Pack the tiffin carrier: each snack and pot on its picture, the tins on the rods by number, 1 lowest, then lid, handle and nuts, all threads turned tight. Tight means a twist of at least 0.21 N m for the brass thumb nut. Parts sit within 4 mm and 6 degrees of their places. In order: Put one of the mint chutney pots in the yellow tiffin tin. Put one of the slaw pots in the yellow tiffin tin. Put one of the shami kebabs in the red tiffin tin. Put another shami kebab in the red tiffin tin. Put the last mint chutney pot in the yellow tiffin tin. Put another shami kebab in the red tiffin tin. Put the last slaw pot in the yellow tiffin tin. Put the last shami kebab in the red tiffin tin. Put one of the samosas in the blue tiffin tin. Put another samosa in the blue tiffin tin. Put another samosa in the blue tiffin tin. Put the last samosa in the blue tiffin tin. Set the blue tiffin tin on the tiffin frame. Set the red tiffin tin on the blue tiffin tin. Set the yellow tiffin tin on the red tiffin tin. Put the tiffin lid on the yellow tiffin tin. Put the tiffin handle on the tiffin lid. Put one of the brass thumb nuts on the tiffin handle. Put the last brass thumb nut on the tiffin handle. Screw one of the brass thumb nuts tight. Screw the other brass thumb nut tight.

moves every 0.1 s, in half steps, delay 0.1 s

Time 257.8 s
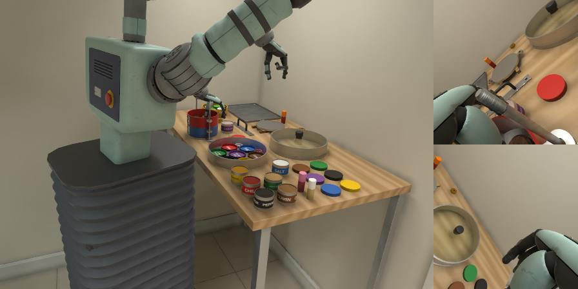C523 R550551519508598480592500539028t512511605i512567605m506536562e542489447 L500608578506600503416507447072t513503605i520418605m506418605e423557614

L504496500
hold
hold
hold
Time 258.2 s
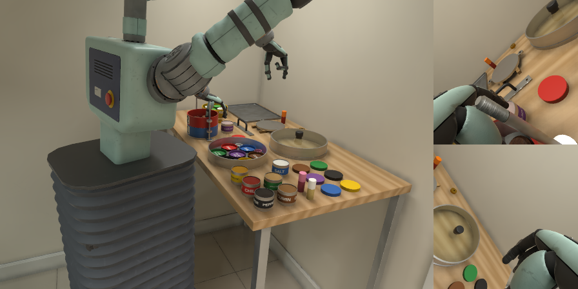C523 R550551519508598480592500539028t512511605i512567605m506536562e542489447 L501608578506600503416507447072t513503605i520418605m506418605e423557614

L498496499i500501500
L497488498t500495500i500507500m500506500
L494478499t500489500i500512500m500511500
L493468500t500489500i500513500m500512500
L495460504499498502500t500490500i500513500m500512500
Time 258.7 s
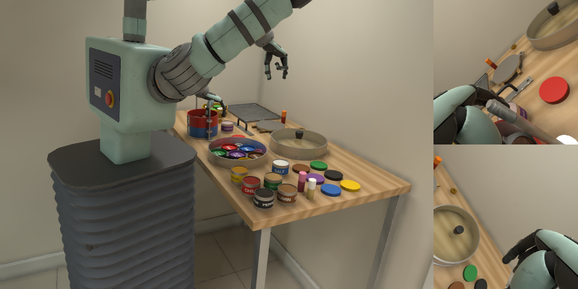C523 R550551519508598480592500539028t512511605i512567605m506536562e542489447 L501606578506600503416507447062t513499605i520425605m506424605e423556615

L498446511497500505500t500490500i500512500m500512500
L501432522495500508500t500490500i500512500m500512500
L507428542495500511500t500490500i500512500m500513500
L510428563493502515500t500490500i500505500m500506500
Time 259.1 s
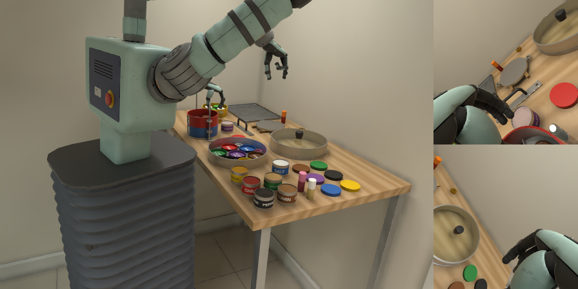C523 R550551519508598480592500539028t512511605i512567605m506536562e542489447 L500594581503600501416503446034t513486605i520440605m506439606e422547616

L509434579490502515500t500490500i500505500m500506500
L508442588491500514500t500496499m500503499
L507454594491500514500i500502500m500503500
L506462596491502514500t500498499m500502499
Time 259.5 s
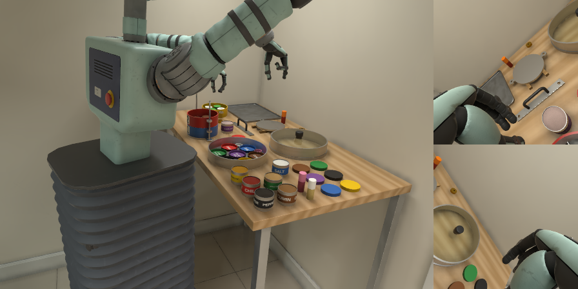C523 R550551519508598480592500539028t512511605i512567605m506536562e542489447 L502581598491599495416490447016t513476605i520448605m506447605e417537617

L503468596493502515500t500491498i499504499m499504499
L501474600494502513500t500499500i500500499m499500500
L498480600494502513500t500499500i500501500m500501500
L497484599494502513500t500502501i501498501m500498501
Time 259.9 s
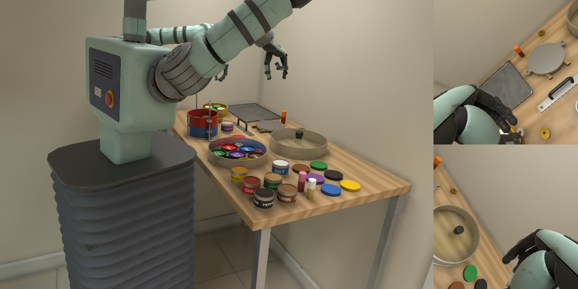C523 R550551519508598480592500539028t512511605i512567605m506536562e542489447 L503574620481597488417477450008t513471603i519451605m505450605e418534616

L494488593495502511500
L492492585498500511500i500499500
L494496562500500507500
L495498537
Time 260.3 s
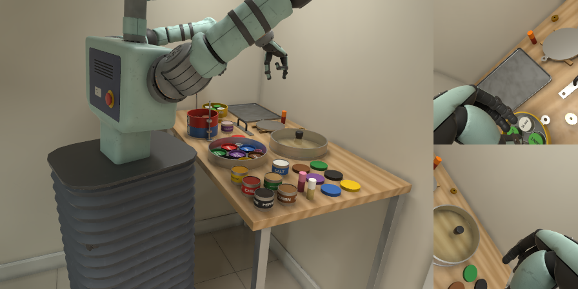C523 R550551519508598480592500539028t512511605i512567605m506536562e542489447 L502571641472594482418467452012t513473604i520449606m505449605e425534615

L497498517502500501500
L496496502502500501500
hold
hold
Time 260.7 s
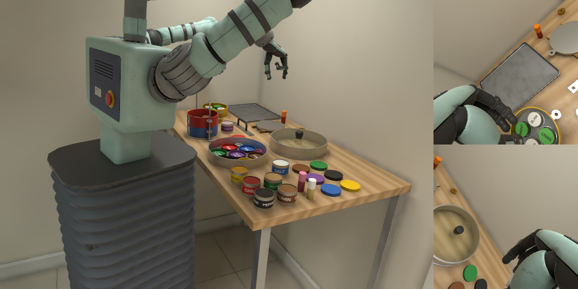C523 R550551519508598480592500539028t512511605i512567605m506536562e542489447 L501571647471594482419466452012t513473604i520448605m505448606e428534615

L499500497
R501508498e504510505 L501508498e509516501
R501524498e506524506 L501524498e510534504
R500538500499500502500e509536508 L500540500499500502500e506550509
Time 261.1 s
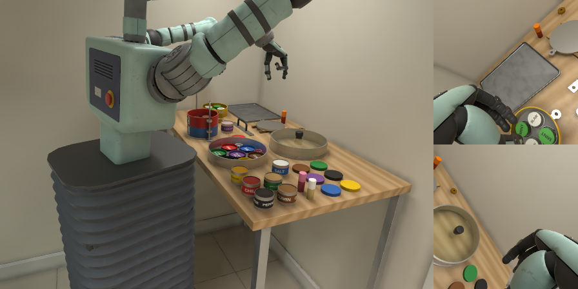C523 R550552519508598480592500539028t512511605i512567605m506536562e542489447 L501572646471594483419466452012t513473604i520448605m505448606e428536615

R502548501e511544509 L500548500e505556510
R500550500e512546507 L501550498e503554511
R499540497e510542506 L499540497e501548513
R498534496e510540504 L498532496e503544511
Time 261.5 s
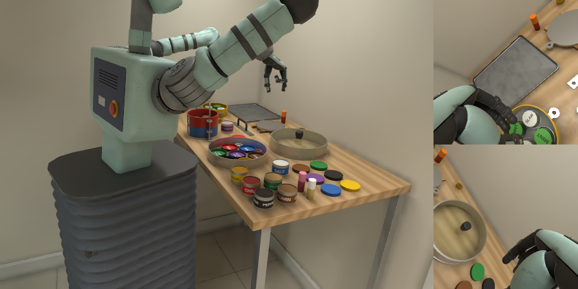C523 R551563519507598480592501539028t512511605i512567605m506536562e544498449 L502584647470594482419465453012t513473604i520448605m505448606e428547617

R498532496e508540505 L497530498500500500500e503542511
R498536496e510542506 L498534496e504544512
R499536497e511544505 L499536497e503544511
R499534497e510542504 L499532497e501542513
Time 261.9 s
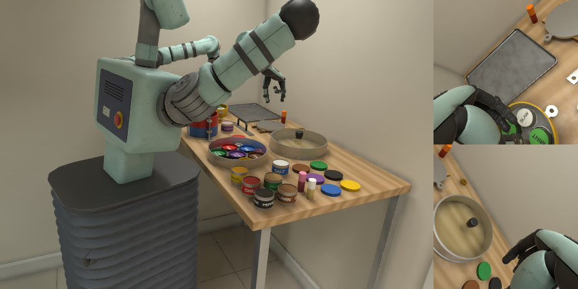C523 R551572519507598480592501539028t512511605i512567605m506536562e546507449 L501592647470594482419465453012t513473604i520448605m505448606e427557620

R498530496e508542503 L498528496e500542512
R496520495e506540499 L496518495e501538513
R494506494501500498500e501524498 L495502497501500498500e502522508
L498494496
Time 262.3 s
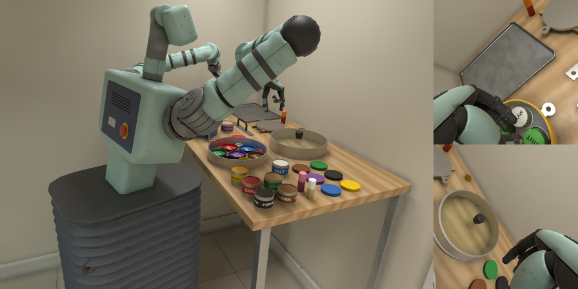C523 R551579519507598480592501539028t512511605i512567605m506536562e548516449 L501599647470594482419465453012t513473604i520448605m505448606e426566623

hold
L496498495
hold
hold
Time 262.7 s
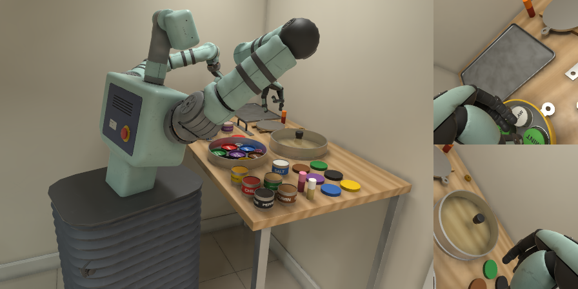C523 R550579519508598480592500539028t512511605i512567605m506536562e547516448 L501598646471594483419466452012t513473604i520448605m505448606e426566623

R500498500 L507502504500502500500
L515504514500504500500
L528510527500506500500
L543518541500508500500
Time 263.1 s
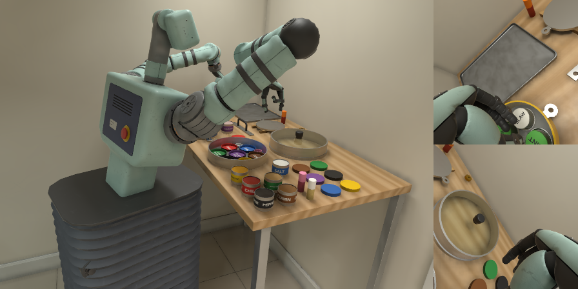C523 R550579519508598480592500539028t512511605i512567605m506536562e547516449 L503599648470594483418466454012t513473604i520448605m505448606e428567623

L547528549502510501500
L544534547503510499500
L532538532503508499500
L518542516
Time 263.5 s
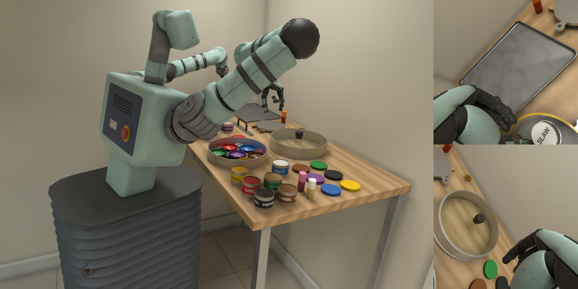C523 R550579519508598480592500539028t512511605i512567605m506536562e547516449 L512605659469594484415465460012t513473604i520448605m505448606e444570620

L506546506503502499500
L500546500
L498538499
L498524499
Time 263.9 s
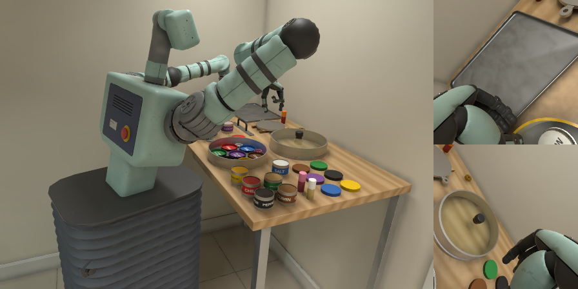C523 R550579519508598480592500539028t512511605i512567605m506536562e547516449 L515616661468594486415465461012t513473604i520448605m505448606e448575618

L498512496
R499498497
L498498496
hold
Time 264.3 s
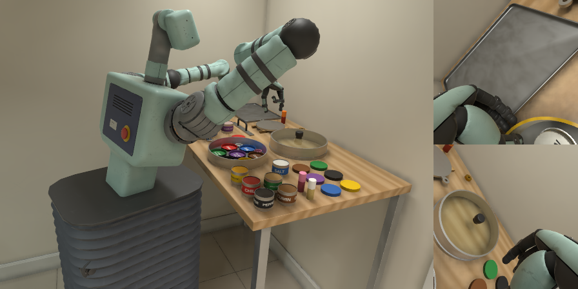C523 R550579519508598480592500539028t512511605i512567605m506536562e547516449 L515620661468594486415466461012t513473604i520448605m505448606e448577618

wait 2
L498496496
hold
L498496496
hold
L498496496
hold
L498496496t500497500i500503500m500504500
L496494495t500495500i500505500m500505500
L496492495498500499500m500506500
